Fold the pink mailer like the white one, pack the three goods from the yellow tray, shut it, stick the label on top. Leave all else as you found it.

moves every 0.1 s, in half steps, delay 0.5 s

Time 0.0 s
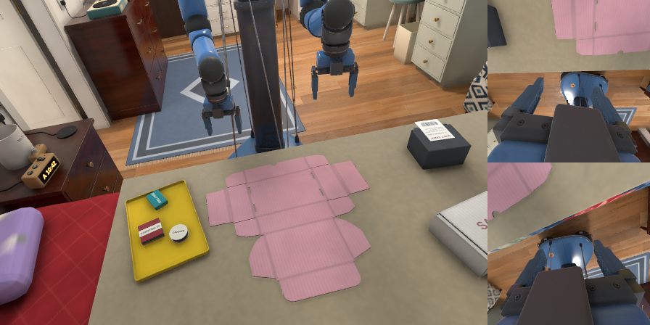C542 R457653465500600500400500509094e440588542 L545622453500600500400500509094e544587529

hold
B503499505
B510495517
B518491533
B525488544
B528487549
B527487547
B522489539
B514493526
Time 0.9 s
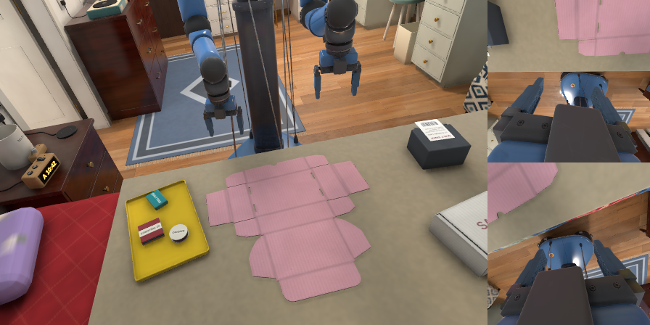C542 R461652460500600500400500503094e439588536 L550622453500600500400500504094e544587528

hold
hold
hold
hold
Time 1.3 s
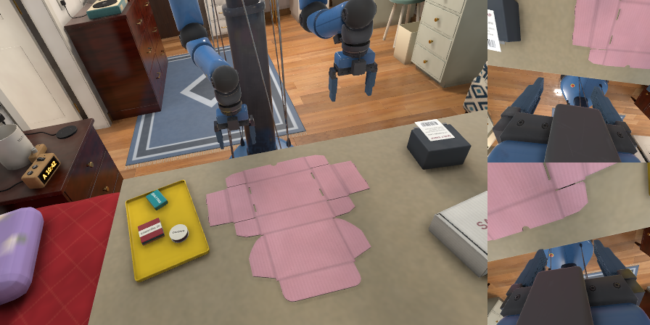C542 R470653445500600501400500491094e439588521 L558622450500600501400501491094e544587526

hold
hold
hold
hold
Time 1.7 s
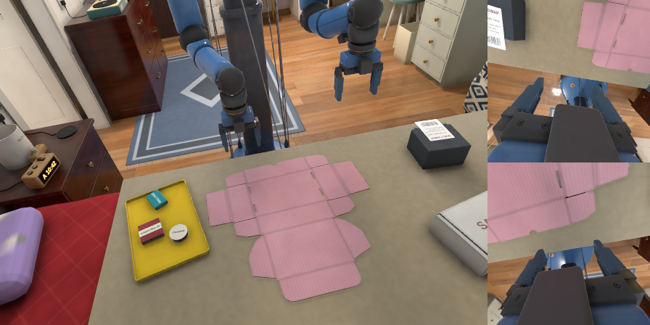C542 R473653444500600500401500488094e439588516 L561622451500600500401500488094e544587525

hold
hold
R483480466494498498476 L491506457490498500476
R465460428488498496500 L482512411479494502500
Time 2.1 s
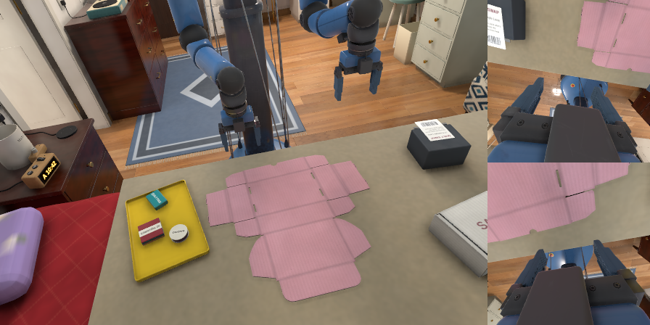C542 R472653443500600500401500488094e439588516 L561622450500600501401500488094e544587525

R458452414486498495500 L479512394474494501500
R460452415486498495500 L481512396474494501500
R460452418486498495500 L481512396473494500500
R459452419485498497500 L482510404474494501500
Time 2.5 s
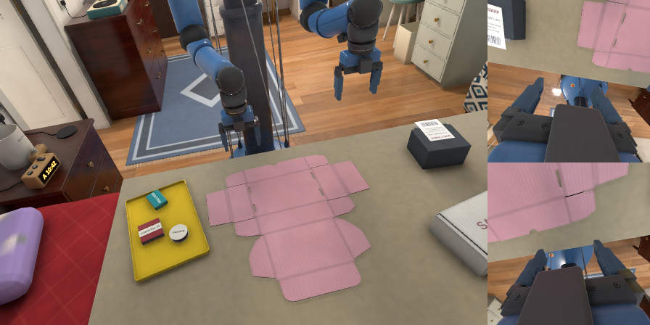C542 R471651441500600498401500487094e439588515 L560623447500600497401500487094e544587523

R459452419485498497500 L489504443484498501500
R462452419486498495500 L496500482
R462452419485498494500
R463454425485498497500
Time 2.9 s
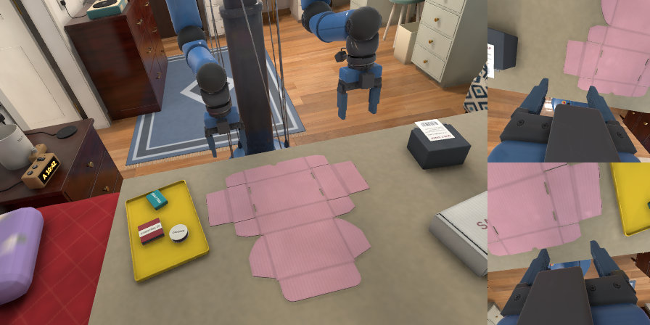C542 R462640422505599488401503485069e439586506 L556626424500598479402496483070e544584514

R478472455491498499500
R493490485
hold
L502498501
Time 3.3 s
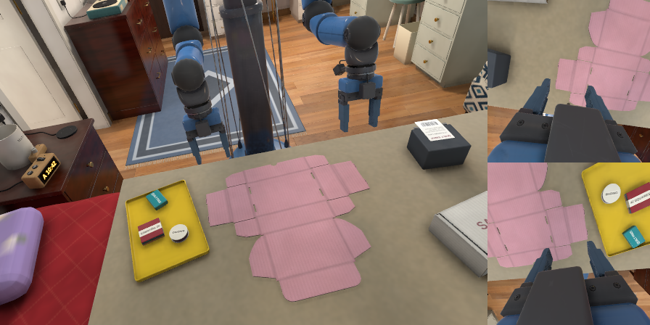C542 R453630403509597477402505483070e437582496 L555626417500596473402495483070e544583511

hold
hold
R500502500 L500502500
R500512500e500512500 L500512500e499512502
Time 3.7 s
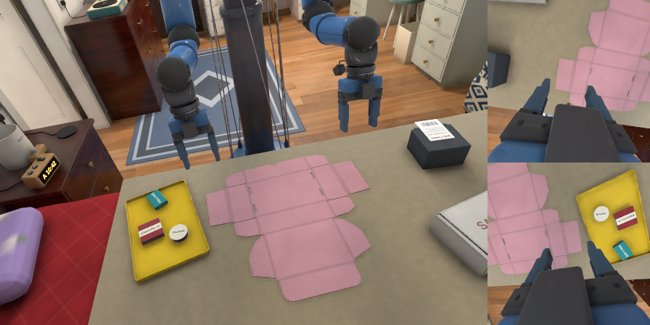C542 R450626397510596474402505482070e436580492 L555626417500596472402495483070e544583511

R500524500e500528500 L500526500e499528502
R499536502e500540500 L500536500e500540500
R500544500e500542500 L500544500e499542502
R500552500e499542502 L500550500e500542503
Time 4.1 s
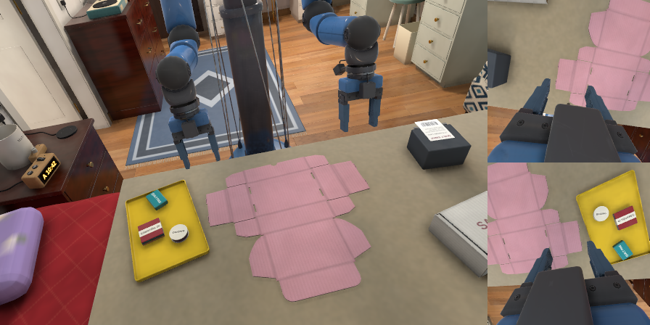C542 R451627398510596474402505482070e436580492 L555626417500596472402495483070e544583511

R500550500e499540502 L500550500e500542503
R500542500e500540500 L500542500e499540502
R500538500e500540500 L500538500e499540502
R502538501e500540500 L500538500e499540502
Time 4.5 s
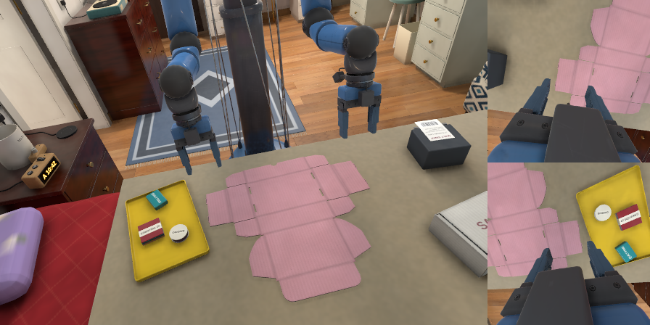C542 R450635398510596474402505482070e436588492 L555635417500596472402495483070e544590511

R502536501e500540500 L500536500e499540502
R500538500e500540500 L500538500e499540502
R499538502e500540500 L500538500e499540502
R499536502e500540500 L500538500e499540502
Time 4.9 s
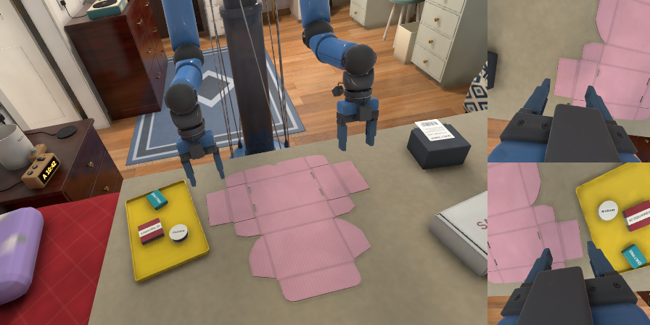C542 R450644397510596474402505482070e436595492 L555644417500596472402495483070e544597511

R500538500e500540500 L500538500e499540502
R500540500e500540500 L500538500e499540502
R500534500e500540500 L500534500e500540500
R500522500e500538497 L500524500e500538500
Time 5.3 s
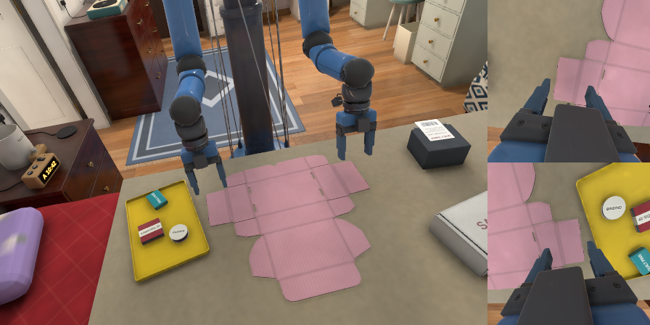C542 R451653398510596474402505482070e436604492 L555653417500596472402495483070e544606511

R500510500
hold
hold
hold
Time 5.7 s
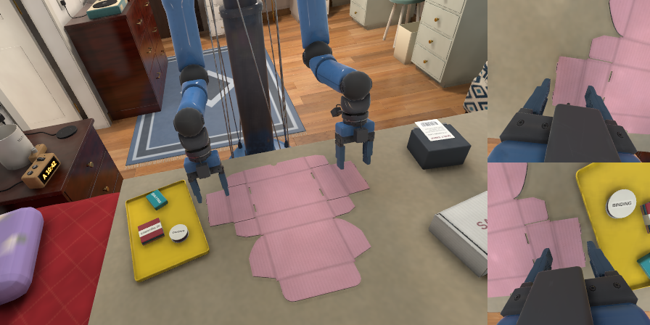C542 R451662398510596474402505482070e436615492 L555662416500596472402495483070e544617511

hold
R503528500 L498528499500498500500
R505550496 L497552498
R504544498 L496546499
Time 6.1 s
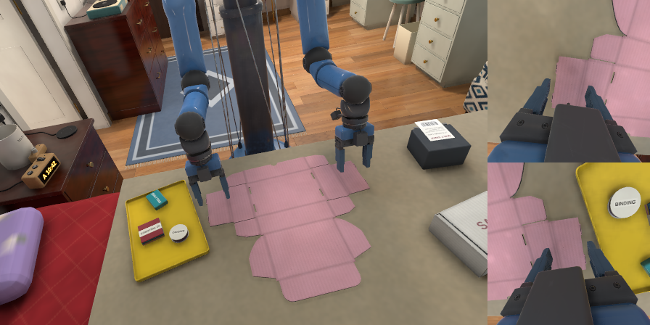C542 R451663398510596474402505482070e436617492 L555663416500596472402495483070e544620511

R503528500 L496528499497500500500
R502514501 L488512499
L478510497
L472510495
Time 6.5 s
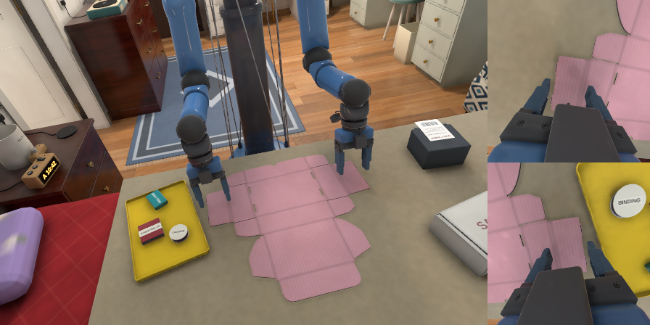C542 R451669397510596474402505482070e437617492 L554669416500596472402495482070e544620511

R504506501 L470508494
R504502501502500497500 L476504495
R505498506 L482498502
R506496533502502497500 L485496524499502504500
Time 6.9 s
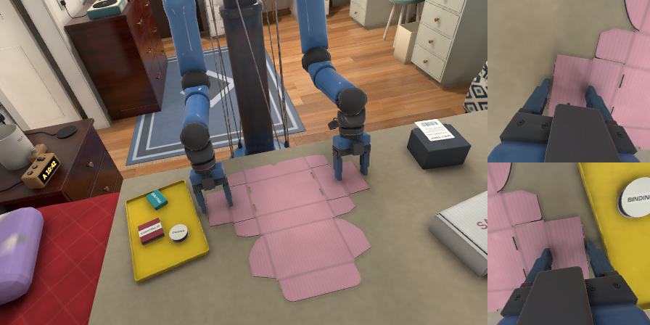C542 R451672397509596473402504482070e437617492 L554672416501596471402496481071e543620512

R508494565 L488496548499504504500
R509494580500504497500 L489494561499506504500
R510494583 L489494563499506504500
R510496583501504496500 L490496562499506504500
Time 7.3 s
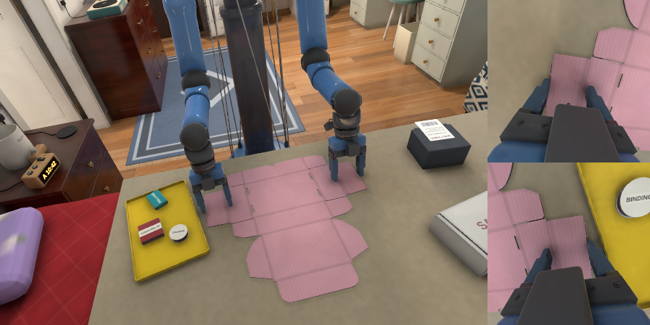C542 R451672397509596473402504482071e437617492 L551672416502596472402497481072e542620512

R510496576502504494500 L488496555
R514486546 L484484533
R519474518 L480472511501502506500
R525466506 L475466497
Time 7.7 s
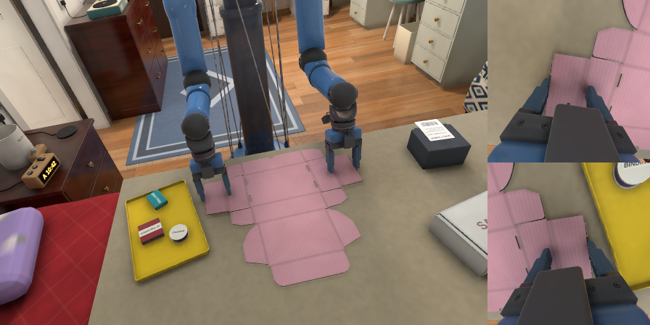C542 R450671412507596473401503485071e435623507 L550671428501596472401497485072e541624523

R531466505 L471466496
R535470506502500494500 L465468494
R532482503 L469480495
R502514501 L498512499
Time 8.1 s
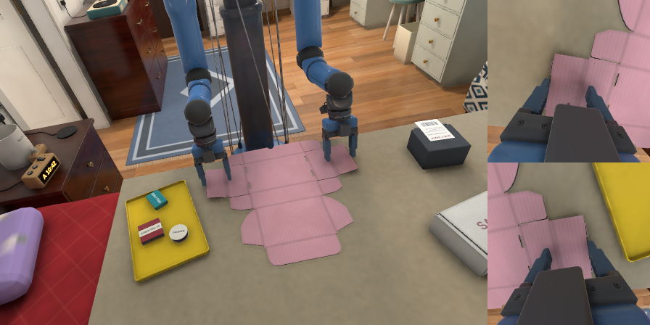C542 R450667423507596473401503487072e434625516 L549667436501596472401497486072e541625531

R473538493502498494460 L529538508499500504460
R483518476501482496460 L523518533499500504460
R510480458498464496460 L503482561498500503460
R534476453498454496460 L480478579
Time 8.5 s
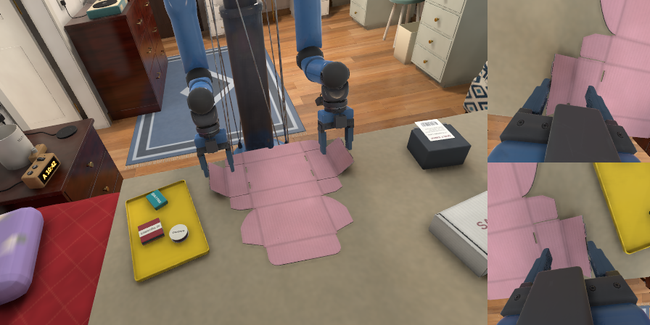C542 R455660423506596473401503487071e436625514 L545660435501596472401497486071e540625528

R552492454497448498460 L460498587498500499460
R565502460496444499466 L440510578497500498460
R572504468496442499500 L428514564497500498473
R576506480497444498500 L417516551
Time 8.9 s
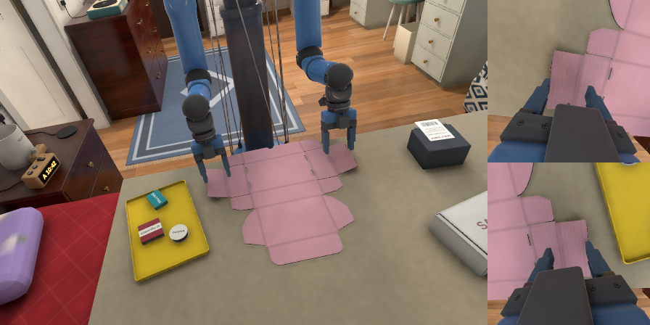C542 R453662418512596474404505473048e435624510 L549662442499596471401495487056e540626536

R579508490497444498500 L411516542497500500500
R581508494496444499500 L409514541497500500500
R581506496496444499500 L408512540498500499500
R583506498496444499500 L408512540498500499500
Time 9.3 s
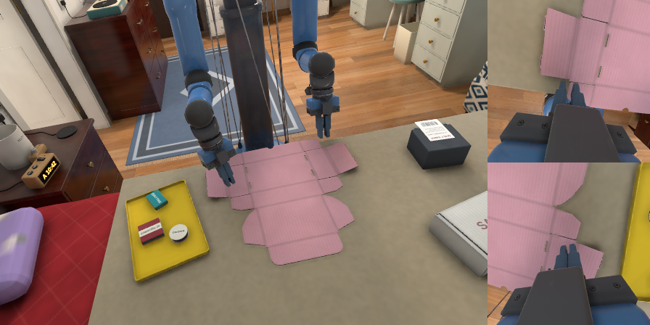C542 R466661409523595479424505436000e438620498 L536663459501595469401497487000e540626555

R581508496496444499500 L413514536
R580508498497444498500 L448508522499500502500
R574506499497446498500 L481502506
R547502499498468499500
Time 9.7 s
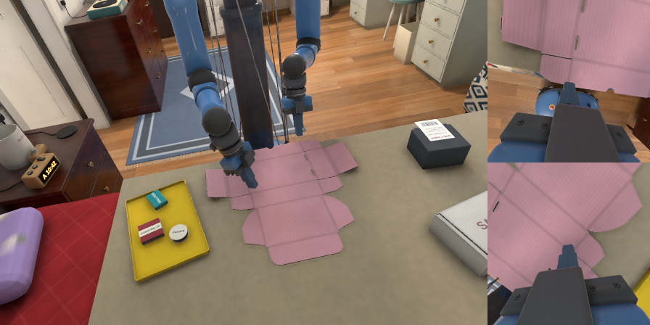C542 R482663407530595488453503412000e442617492 L519666467502594467401497486000e544625561

R514500500498490499500 L500500500
hold
hold
R498498499
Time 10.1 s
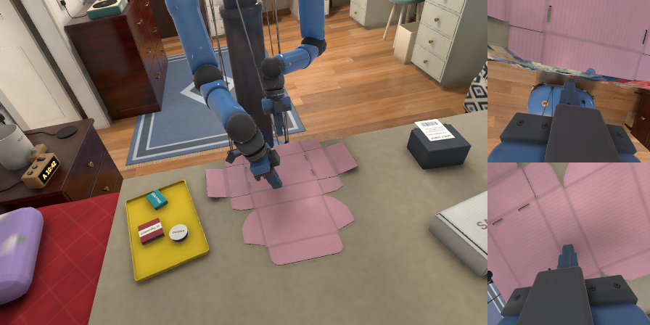C542 R500665407534594499495501400000e450610483 L505667473503594465401498486000e549625558

hold
hold
R500498497
hold
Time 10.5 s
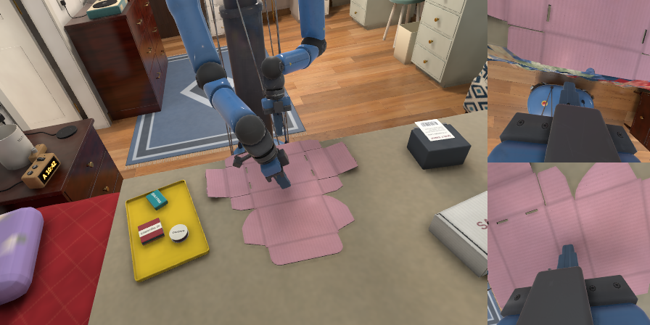C542 R504665407535594502504500400000e453607480 L504668473502594465401497486000e549625558

R500500500
hold
hold
R503514500500498500500 L501516491
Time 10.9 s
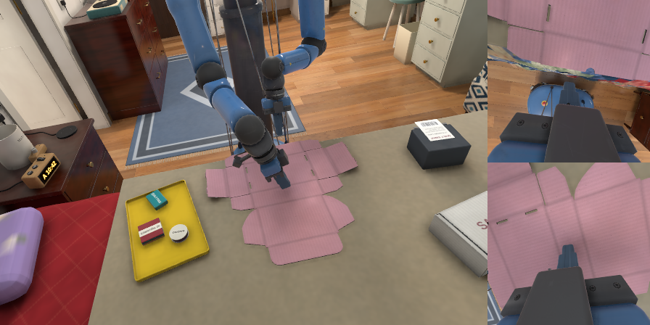C542 R504665407535594502504500400000e453607480 L504668473502594465401497486000e549625558

R506528499 L502532484
R503534500500498500500 L501538481500498500500
R500536500 L501536481
R500530503 L502520484
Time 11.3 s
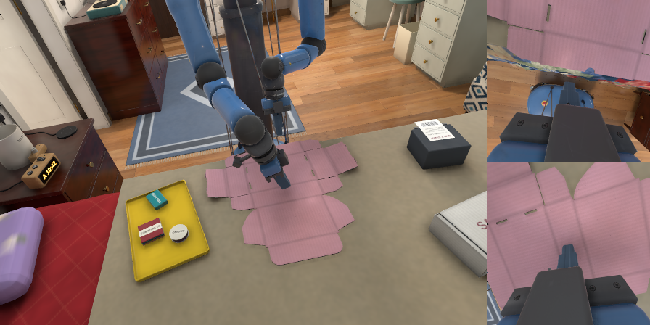C542 R504665406535594501504500400000e453607480 L504668473502594465401497486000e549625558

R499530504 L502506487
R499532504 L503502485
R498532506503500502500 L502500484
L501488488
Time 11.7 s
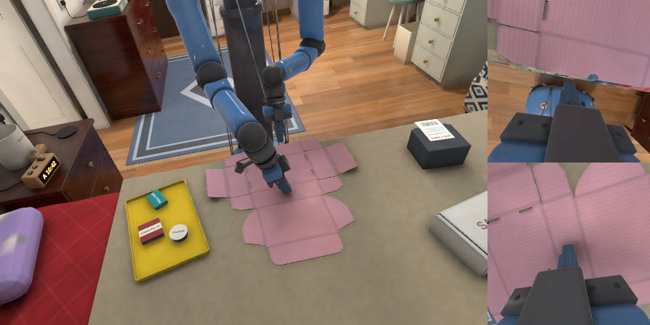C542 R504671406534594502506500400000e454606479 L505675470503594466401497486000e547625557

L501470491
L503442485496498502500
L505418476491498506500
L509406460487500511500
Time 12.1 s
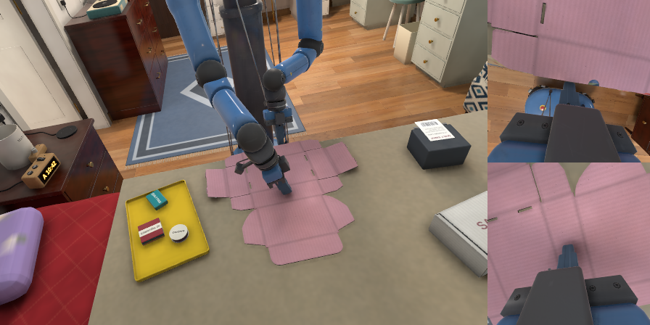C542 R504671406535594501506499400000e454606478 L505676467503594465401497486000e545626555

L511404447485500514500
L512412438482498514500
L511422429484496516500
L511432422485498514500
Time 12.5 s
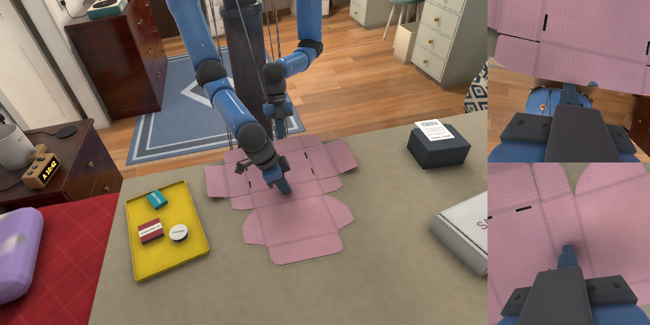C542 R504671406535594501506499400000e454606478 L505666466502593464401496485000e545626555

L511442419489498512500
L508452420
L506462426
L504480453497500500500
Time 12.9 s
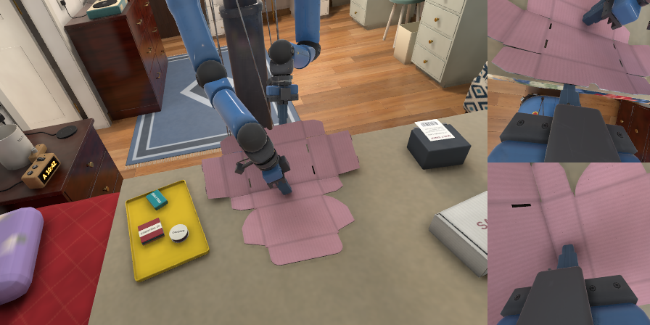C542 R504671406535594501505499400000e454606478 L508644454491587452403482485000e541626549

hold
L502502494500500500500
hold
hold
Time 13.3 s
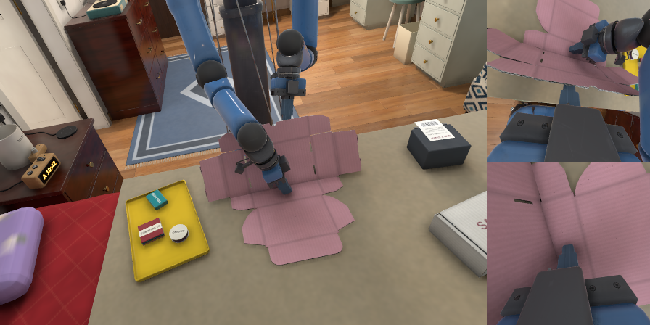C542 R504671406535594501505499400000e454606478 L509633438487584448404476486000e536626533

L497520528502500497500
L494540564506500495500
L493552576507500493500
R498530506504502501500 L493560571510502490500
